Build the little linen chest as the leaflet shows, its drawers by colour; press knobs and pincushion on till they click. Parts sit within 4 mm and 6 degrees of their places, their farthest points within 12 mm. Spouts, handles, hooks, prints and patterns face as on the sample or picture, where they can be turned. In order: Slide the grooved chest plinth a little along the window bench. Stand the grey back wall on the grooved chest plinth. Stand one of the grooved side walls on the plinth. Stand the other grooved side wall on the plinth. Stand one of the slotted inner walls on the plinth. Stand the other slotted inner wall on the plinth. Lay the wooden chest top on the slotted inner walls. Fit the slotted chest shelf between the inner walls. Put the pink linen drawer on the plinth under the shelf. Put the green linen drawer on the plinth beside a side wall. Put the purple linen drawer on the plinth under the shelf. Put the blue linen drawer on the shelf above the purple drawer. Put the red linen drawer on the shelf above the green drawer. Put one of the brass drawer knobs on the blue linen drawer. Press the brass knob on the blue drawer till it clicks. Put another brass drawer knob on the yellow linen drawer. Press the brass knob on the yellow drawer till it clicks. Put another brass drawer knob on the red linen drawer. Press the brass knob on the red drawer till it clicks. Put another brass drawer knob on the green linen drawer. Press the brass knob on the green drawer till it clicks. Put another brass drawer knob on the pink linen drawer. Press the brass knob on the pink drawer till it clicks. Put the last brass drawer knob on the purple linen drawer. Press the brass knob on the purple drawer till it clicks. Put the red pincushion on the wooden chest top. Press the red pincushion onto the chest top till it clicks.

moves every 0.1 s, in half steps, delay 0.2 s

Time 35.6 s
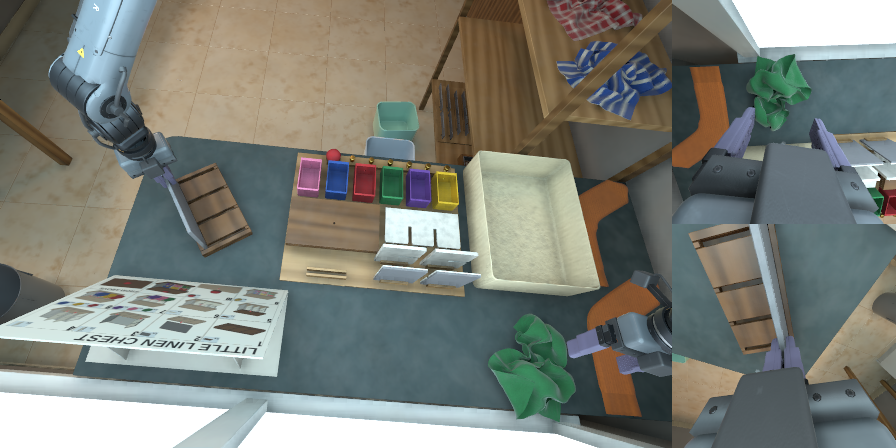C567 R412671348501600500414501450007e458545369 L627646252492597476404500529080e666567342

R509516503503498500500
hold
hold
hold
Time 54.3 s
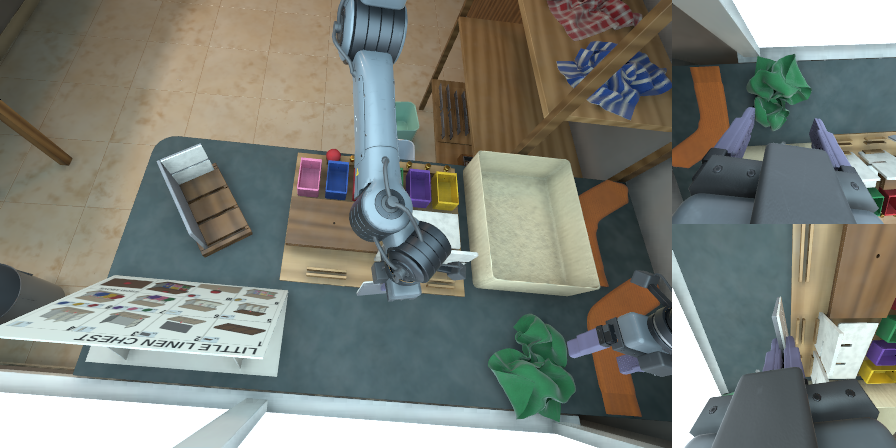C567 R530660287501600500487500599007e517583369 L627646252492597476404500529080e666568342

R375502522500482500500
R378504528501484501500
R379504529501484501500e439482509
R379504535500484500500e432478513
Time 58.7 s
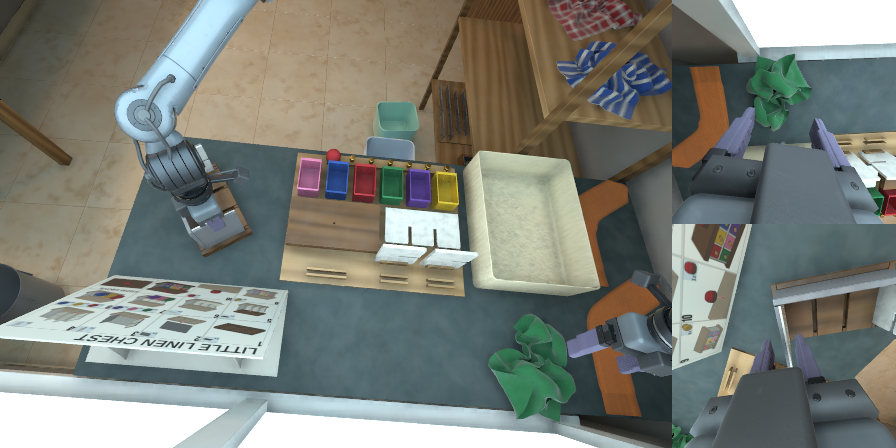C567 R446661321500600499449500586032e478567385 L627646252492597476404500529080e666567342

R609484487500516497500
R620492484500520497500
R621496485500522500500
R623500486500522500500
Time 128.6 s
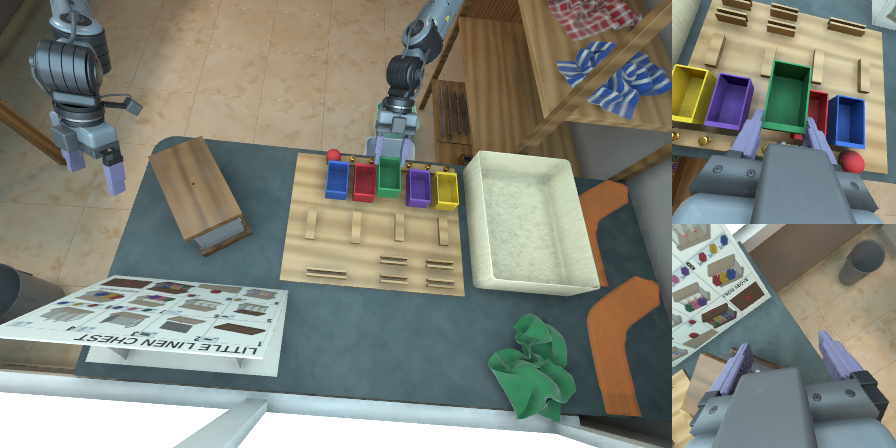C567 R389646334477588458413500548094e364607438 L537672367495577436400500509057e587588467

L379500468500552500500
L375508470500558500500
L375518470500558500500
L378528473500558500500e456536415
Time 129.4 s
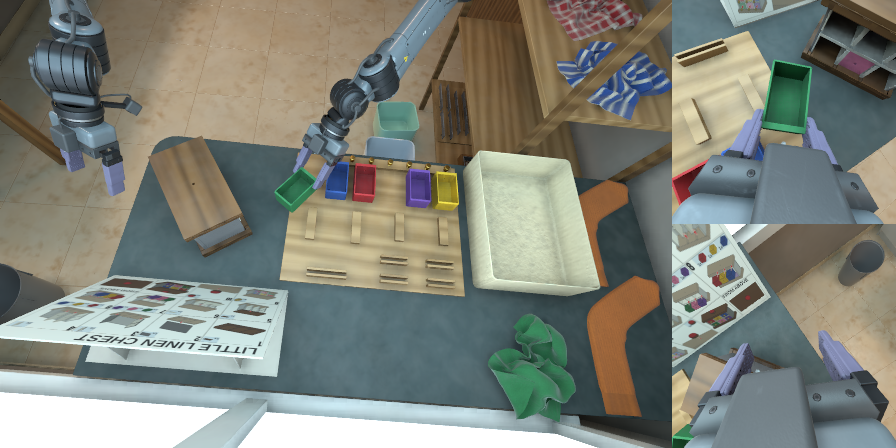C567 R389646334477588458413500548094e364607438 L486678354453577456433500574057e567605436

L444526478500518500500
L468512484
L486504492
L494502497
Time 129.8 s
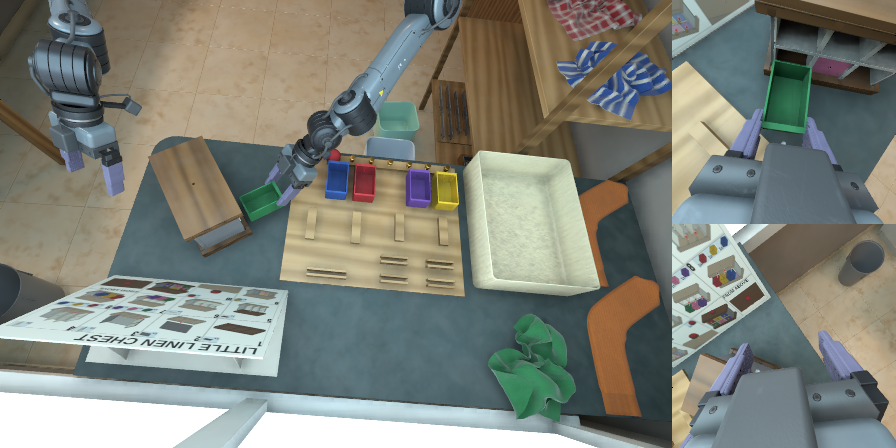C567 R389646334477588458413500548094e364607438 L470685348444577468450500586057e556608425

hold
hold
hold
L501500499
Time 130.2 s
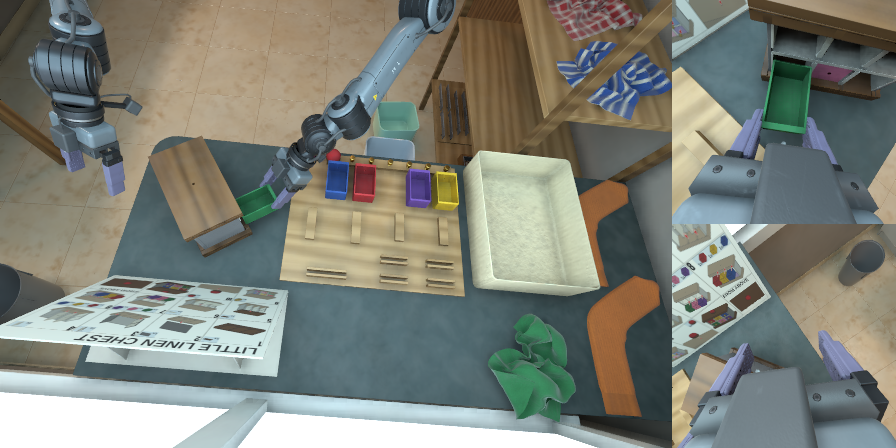C567 R389646334477588458413500548094e364607438 L469685347445577467449500586057e555608424

hold
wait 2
L491502495
L481504488500502500500
L471502481
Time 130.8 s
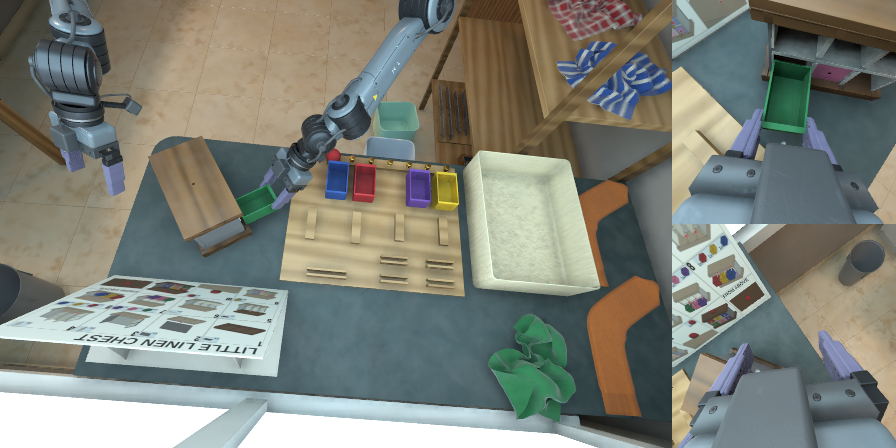C567 R389646334477588458413500548094e364607438 L468686346445577468449500586057e554608424

L462500476
L454500473
L451500473
L460500476
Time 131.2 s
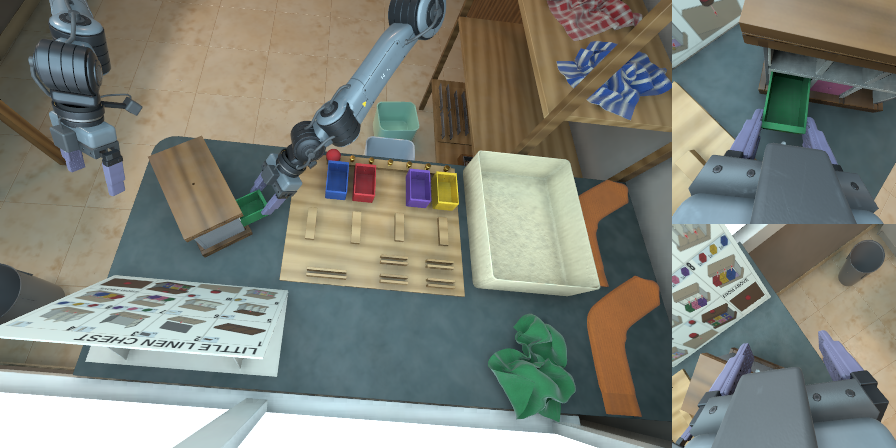C567 R389646334477588458413500548094e364607438 L459686341444577468450500587057e547609418

L470500483
L486500492
hold
hold
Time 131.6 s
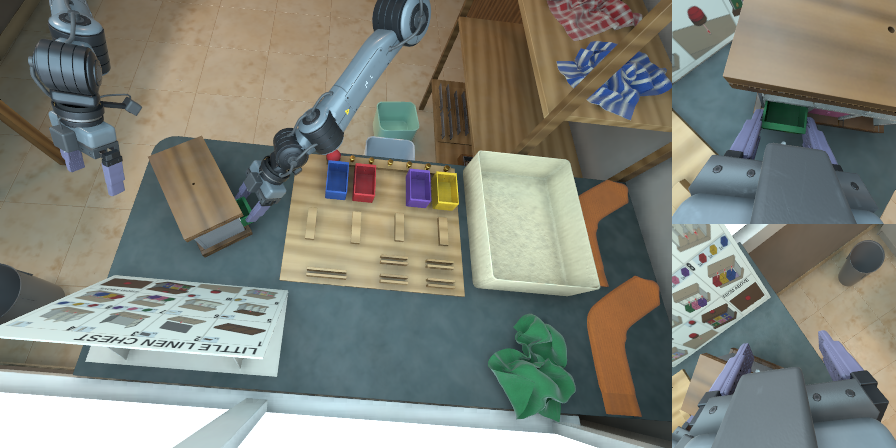C567 R389646334477588458413500548094e364607438 L454686338444577468450500587057e540608414

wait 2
L499500499500500500509
hold
L500500500
hold
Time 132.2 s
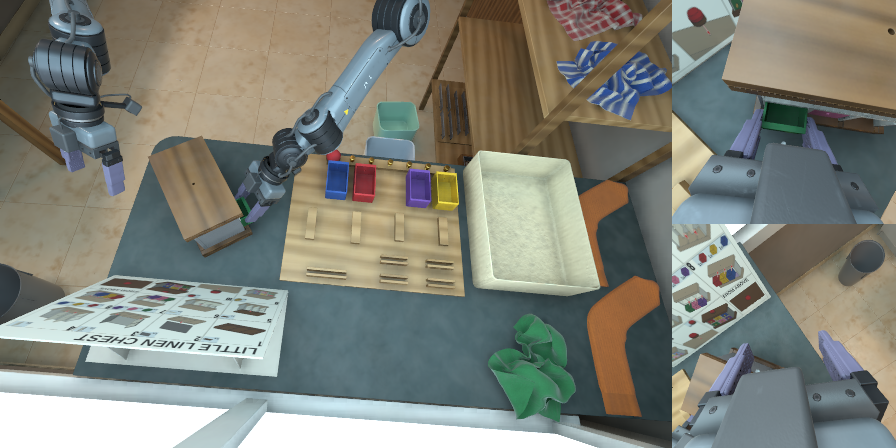C567 R389646334477588458413500548094e364607438 L454686338444577468450500587057e540608414

hold
hold
L509500505
L523500513
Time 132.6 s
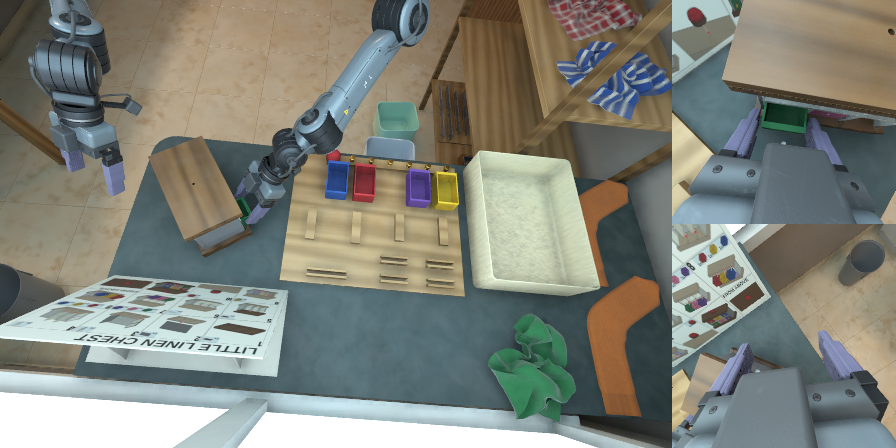C567 R389646334477588458413500548094e364607438 L454686338444577468450500587066e540608414

L532504522
L532506522
L520506522
L501506523
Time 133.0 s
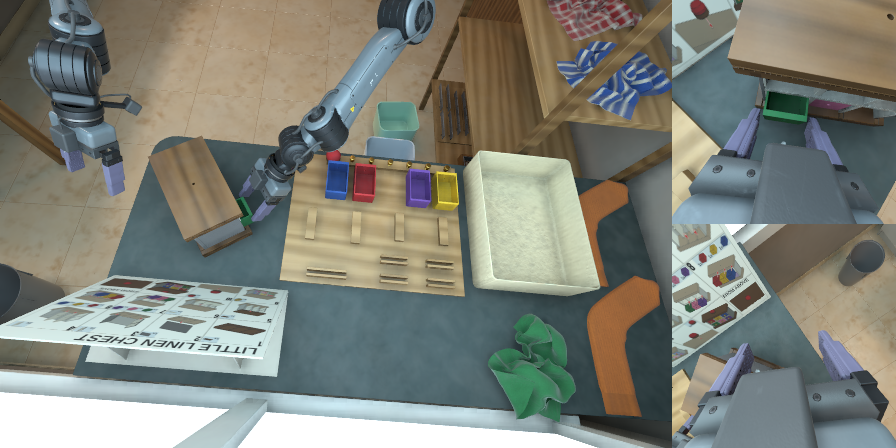C567 R389646334477588458413500548094e364607438 L460687342445577468450500587066e546609418

L486506520
L478506512
L472504498
L466502487
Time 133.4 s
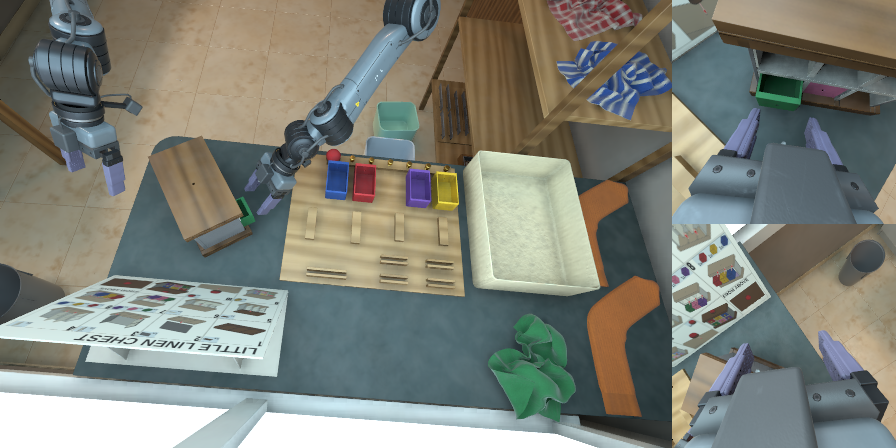C567 R389646334477588458413500548094e364607438 L458688346444577468450500587066e546610421

L464500480
L467500480
L476500485
L487500493
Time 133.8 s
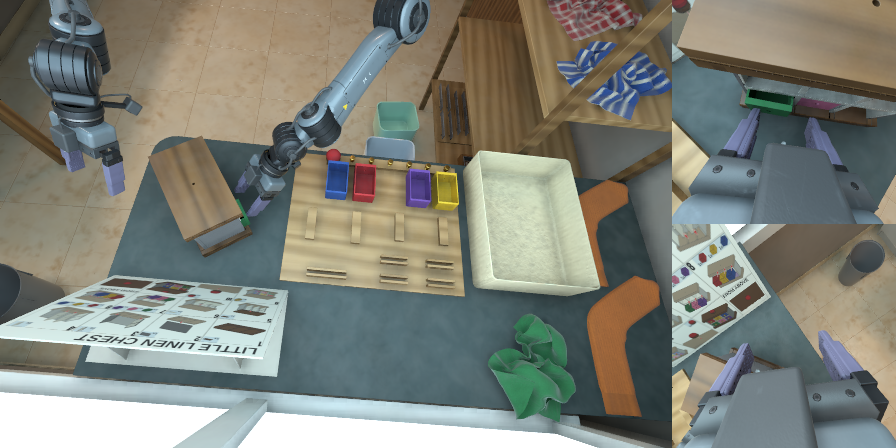C567 R389646334477588458413500548094e364607438 L450688342444577468450500587066e539610417

L503498503
L524500512
L550494523500496500500e553502525
L573482530499492501500
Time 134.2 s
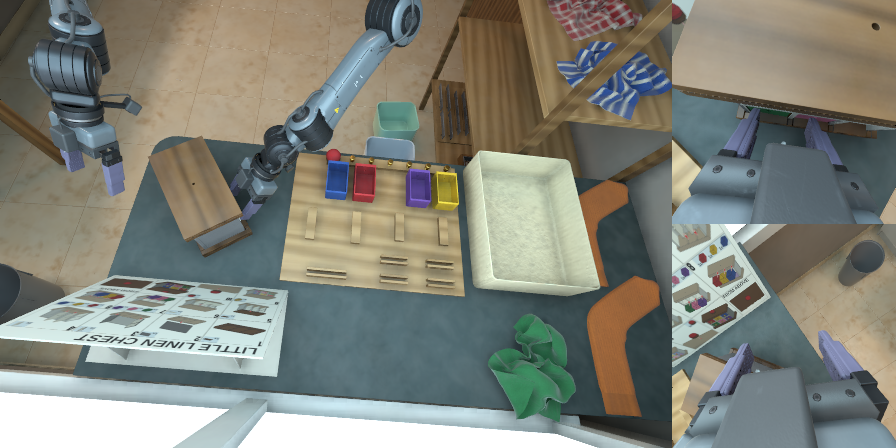C567 R389646334477588458413500548094e364607438 L451688342445577468450500587066e539610417

L593474533500486500500
L606470528500476500500
L611472525500470500500
L617476525500470500500
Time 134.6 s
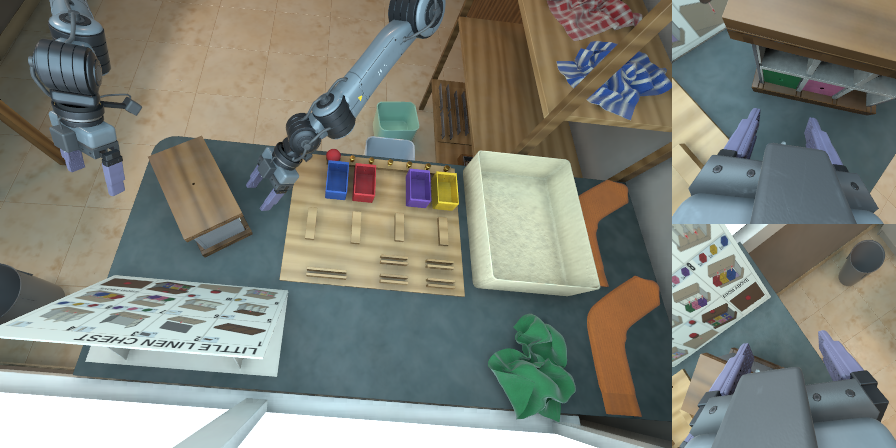C567 R389646334477588458412500548094e365608438 L467684348448577463443500582066e557609429

L620480525499468501500
L621484523499468501500
L620488525500468500500e563458559
L619490522500468500500
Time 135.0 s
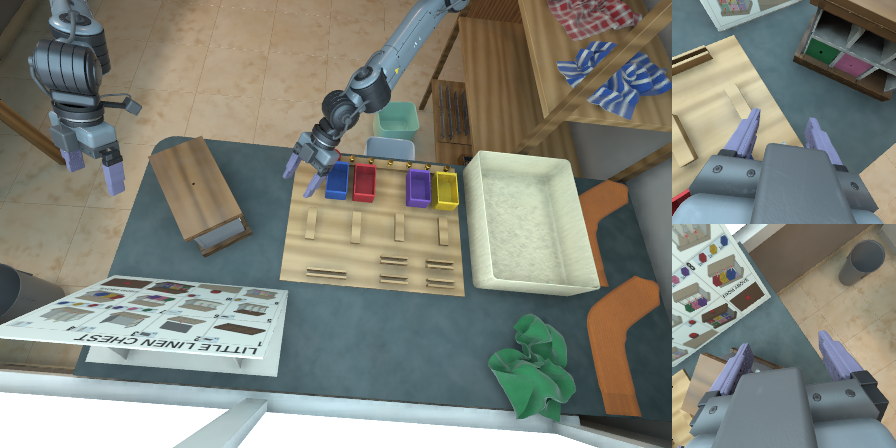C567 R389646334477588458412500548094e365608438 L493678354458576451425500566066e573603446

L621494523500468500500
L621496523500468500500
L621498523500468500500
L622500525500468500500
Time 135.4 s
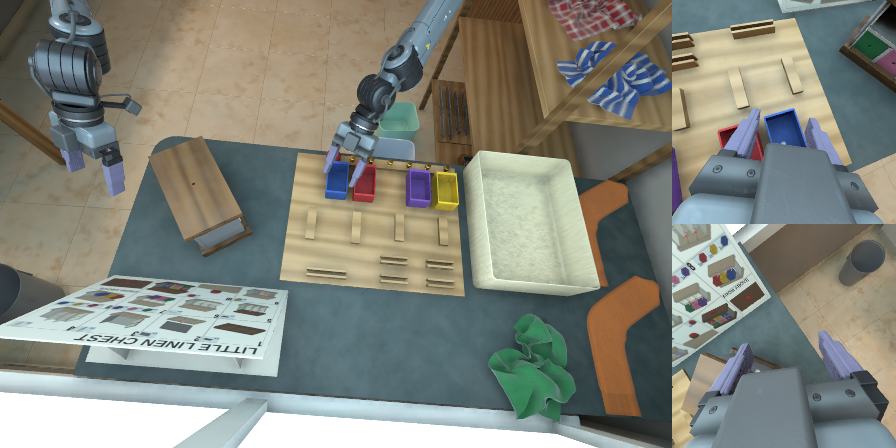C567 R389646334477588458412500548094e365607438 L520676359471577443411500546066e585593458

L622502525500468500500
L622504525500470500500
L615508523499472499500
L608512522499476499500e523462513
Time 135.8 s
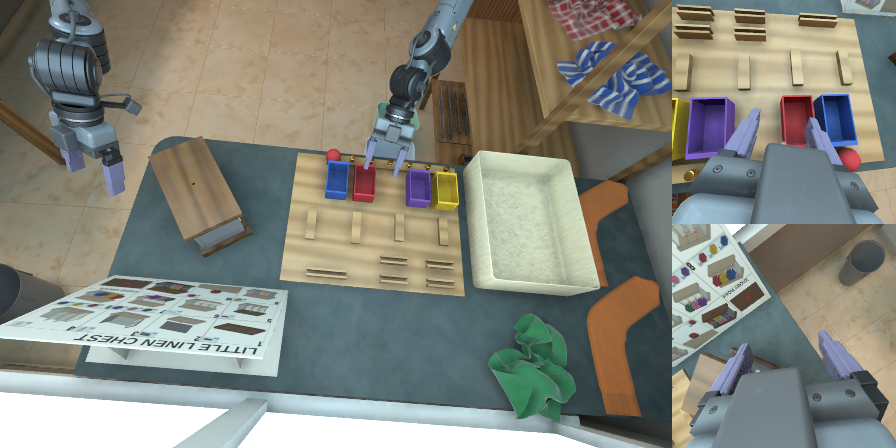C567 R389646334477588458412500548094e365607438 L551677366487577437402500520066e592582466

L584516519500484500500e517474505
L554518513500492500500
L526516508
L509510503
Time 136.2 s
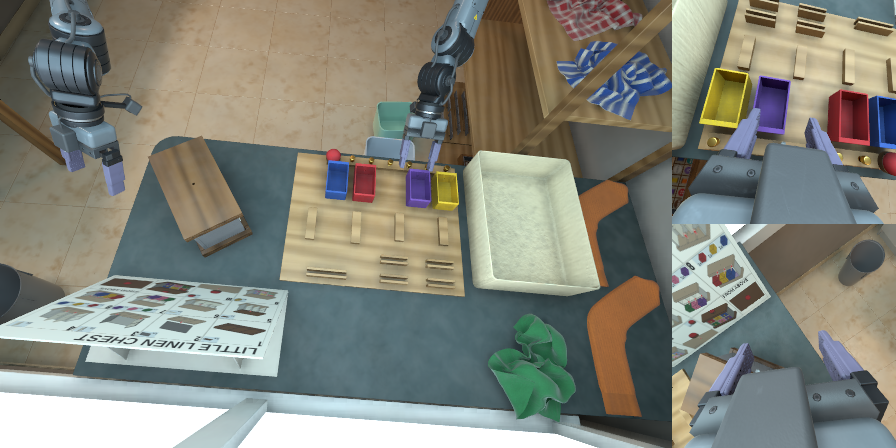C567 R390646334477588458413500548094e364608438 L569680370495576436400500507066e596577468

hold
hold
hold
hold
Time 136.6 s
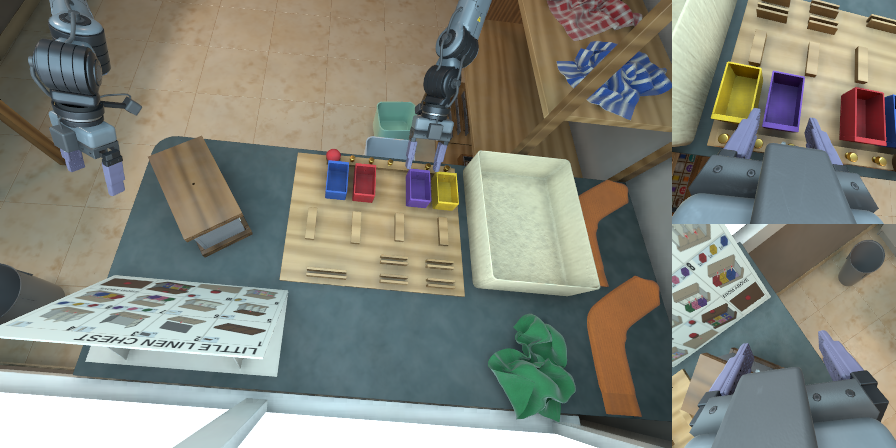C567 R389646334477588458413500548094e364608438 L571681370495576436400500507066e595577468

L500516497
L501534493
L500540494
L499534499
L500520500
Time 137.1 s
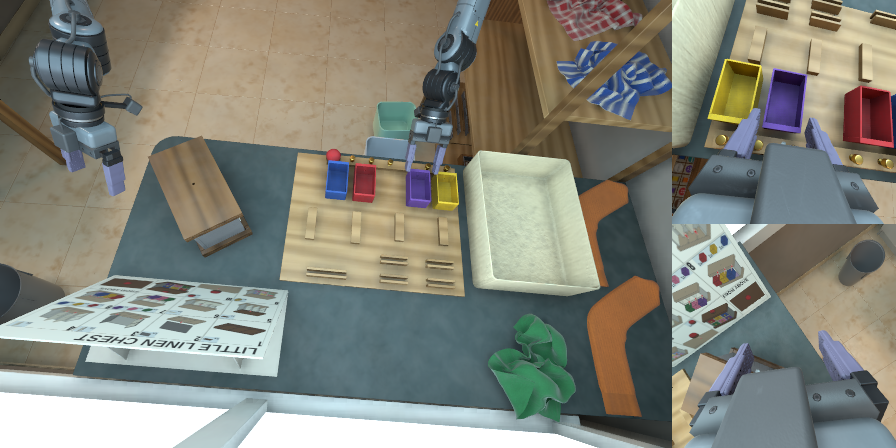C567 R389646334477588458413500548094e364608438 L571687369495576436400500507066e592582467

hold
hold
hold
L501500501500500500489
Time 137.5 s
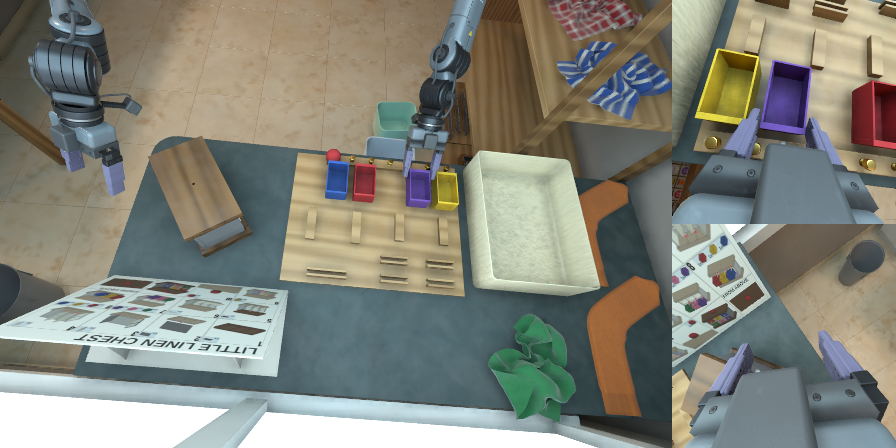C567 R389646334477588458413500548094e364608438 L571689369495576436400500507066e591584467

hold
L500500500
hold
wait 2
L500496500
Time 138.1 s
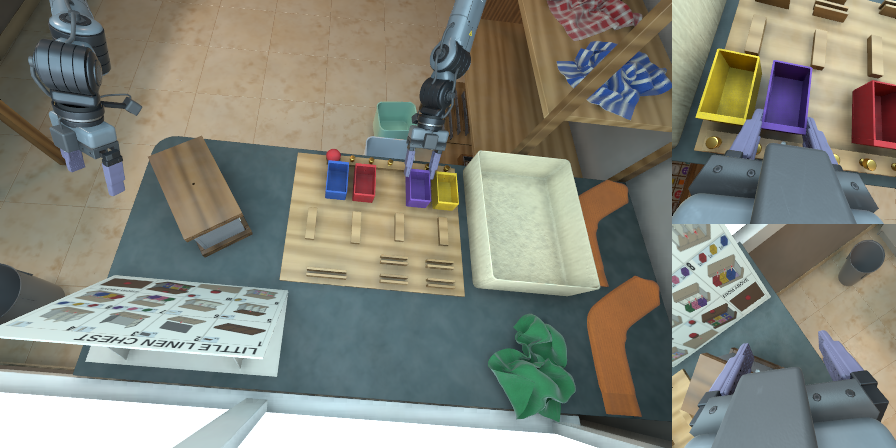C567 R389646334477588458413500548094e364608438 L571689369495576436400500507057e591584467

L500480500
L497462500
L476450502500504500500
L446450507500508500500
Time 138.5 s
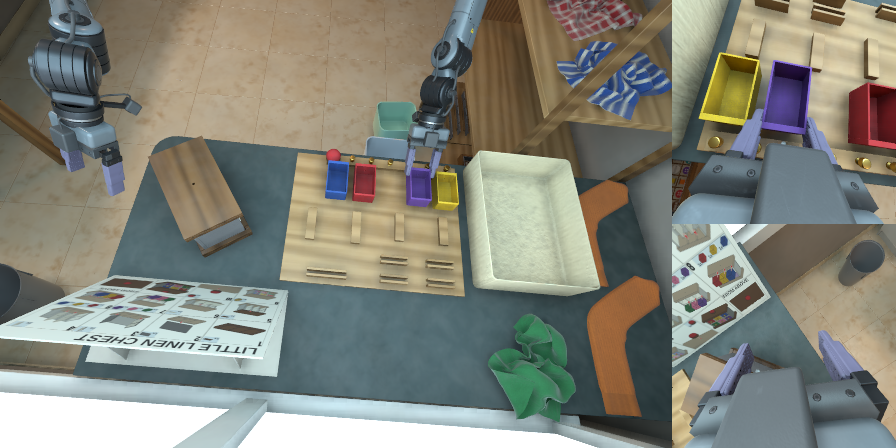C567 R389646334477588458413500548094e364608438 L570685369495576436400500507057e593581467

L411456510500518500500
L386466513500528500500
L376474515500532500500
L373478515500532500500
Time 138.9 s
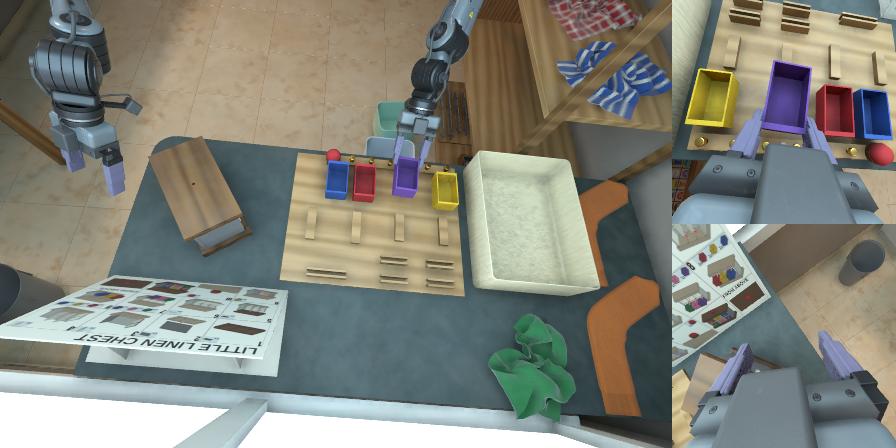C567 R389646334477588458413500548094e364608438 L552675371487577437402500521057e595578469

L370482515500534500500
L370486515500534500500e477534484
L372492517500534500500
L372496517499534501500
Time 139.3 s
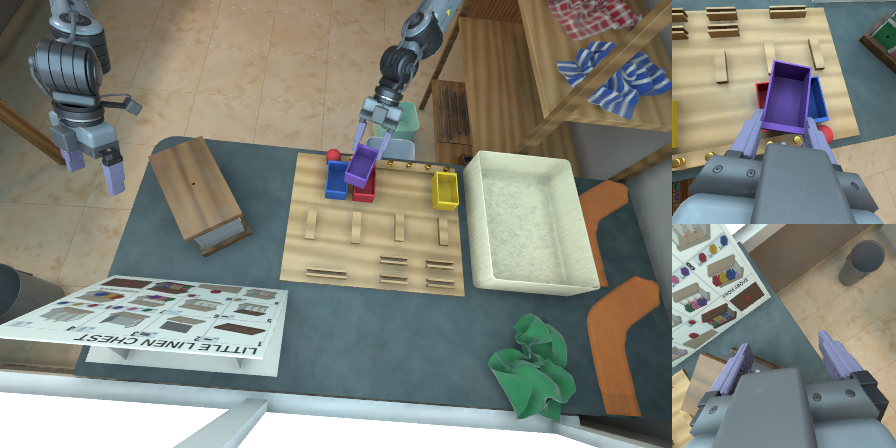C567 R389646334477588458413500548094e364607438 L520671375470577443412501547057e590585467

L370502518500534503500
L372506519501534501500
L373514515500534500500
L374522514500534500500
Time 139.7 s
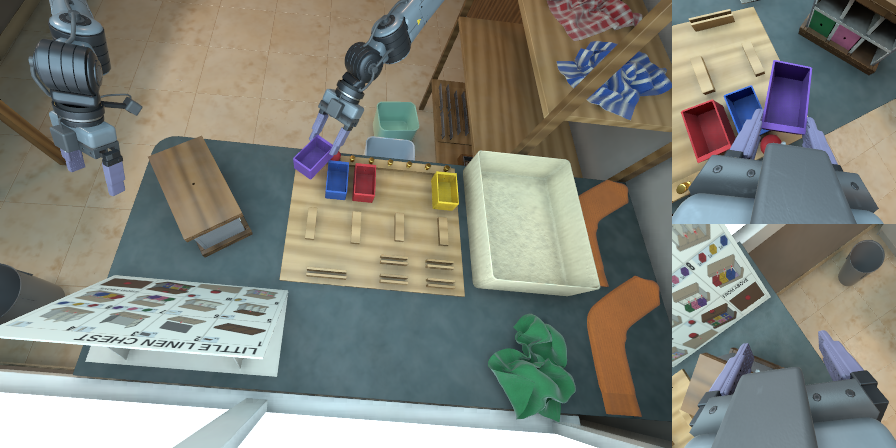C567 R389646334477588458413500548094e364607438 L495672378457577452425500566057e581596462

L379532512500532500500
L384540506500530500500
L397544496500524500500e429540447
L413542487500516500500
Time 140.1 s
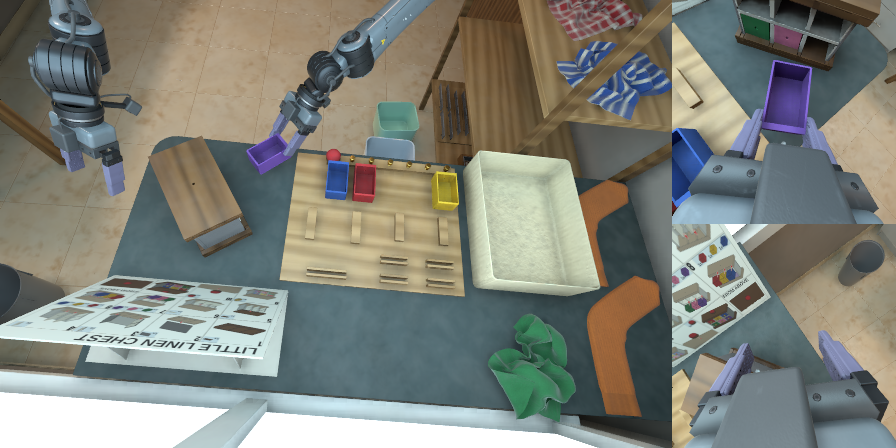C567 R389646334477588458413500548094e364607438 L468679381447577463444500583057e565608453

L441528483
L466514487
L487506490
L494500495
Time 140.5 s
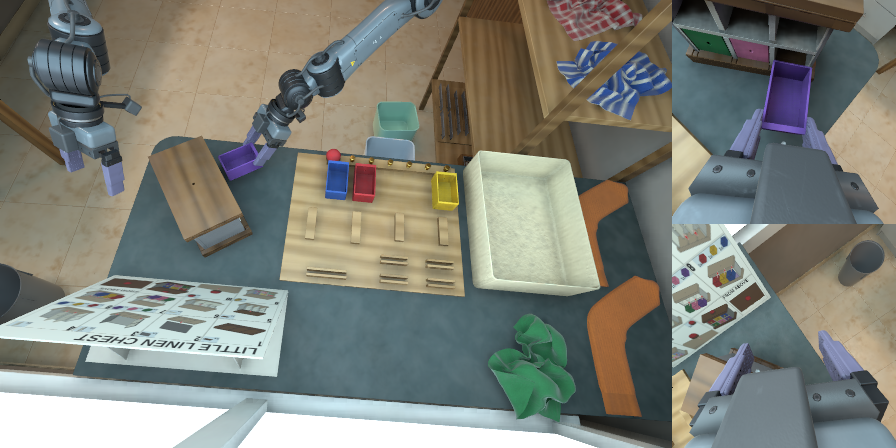C567 R389646334477588458413500548094e364607438 L454685378445577467450500586057e553613445

hold
L500500500
hold
hold
hold
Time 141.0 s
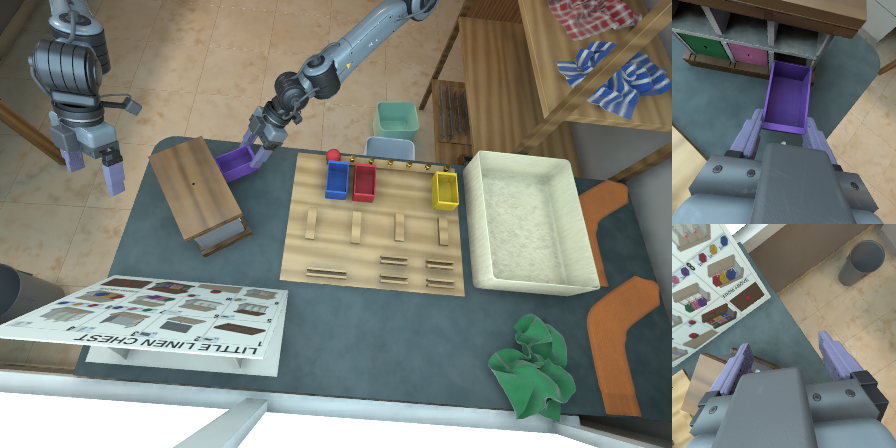C567 R389646334477588458413500548094e364607438 L453685377445577467450500586057e552613444

L491502495
L481504488503500500500
L470502483
L464500477
L454500473
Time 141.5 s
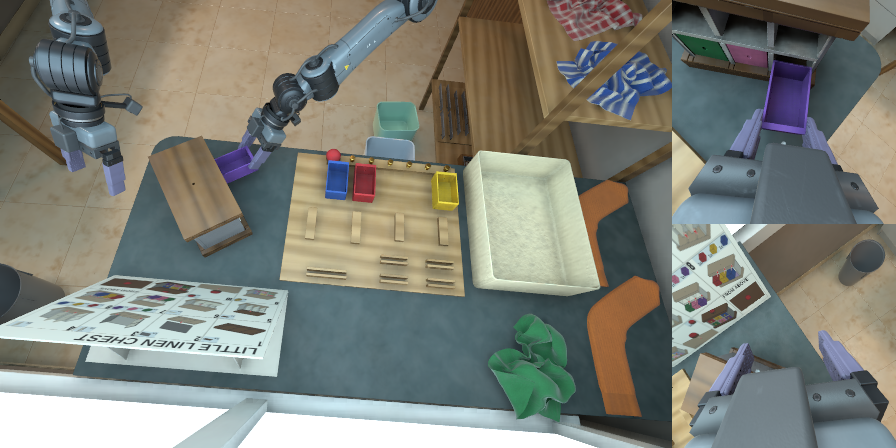C567 R389646334477588458413500548094e364607438 L449686374445577468449499586057e549614442

L448500470
L454500473
L467500480
L484500491
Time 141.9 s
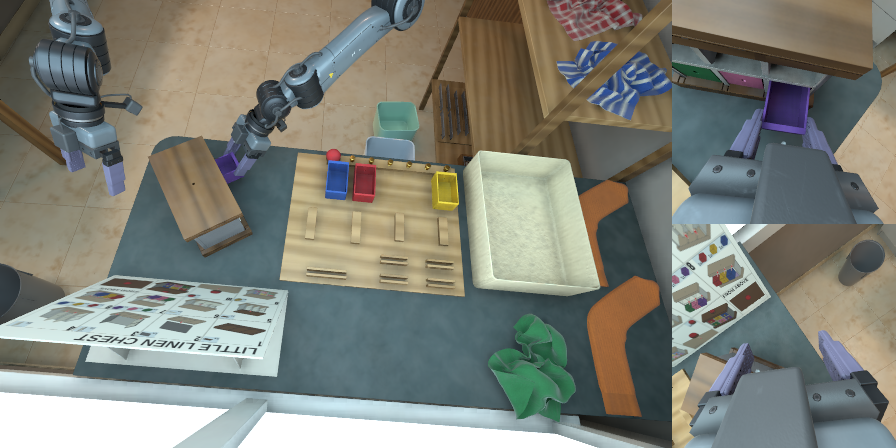C567 R389646334477588458413500548094e364607438 L439686368445577468450499586057e539616436

L496500499
hold
hold
L500500500500500500509
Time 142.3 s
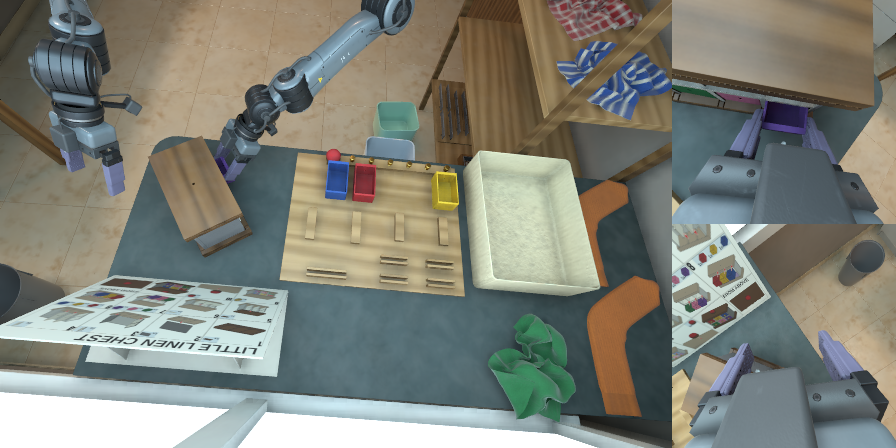C567 R389646334477588458413500548094e364607438 L437686367445577468449499586057e537616435

hold
hold
hold
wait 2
L507500504
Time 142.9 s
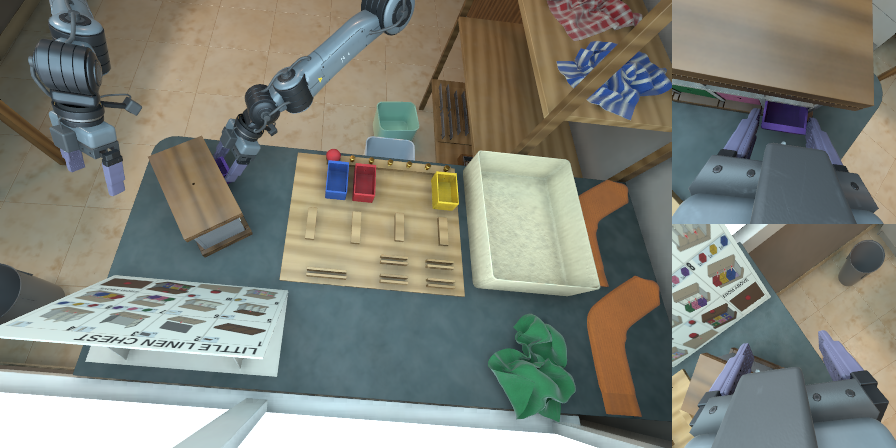C567 R389646334477588458413500548094e364607438 L437686367445577468449499586066e537616435

L519500512499500501500
L529502519
L535506519
L528506505
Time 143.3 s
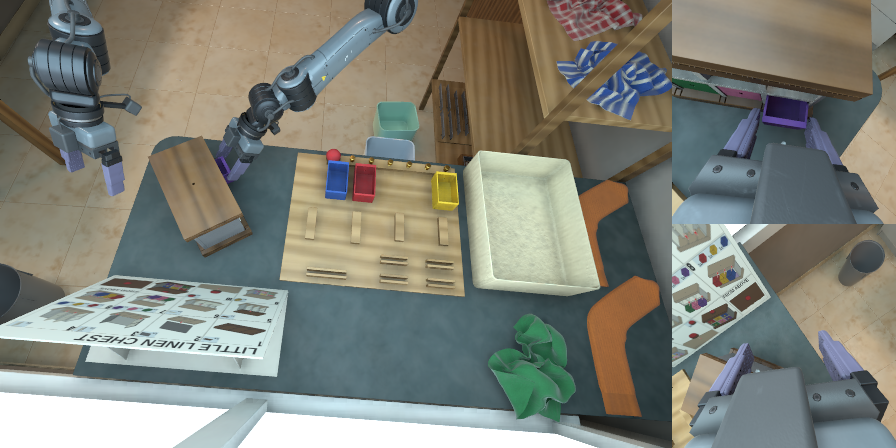C567 R389646334477588458413500548094e364607438 L441686369444577468449500586066e540616437

L521506489
L511506477
L501506476
L487504476
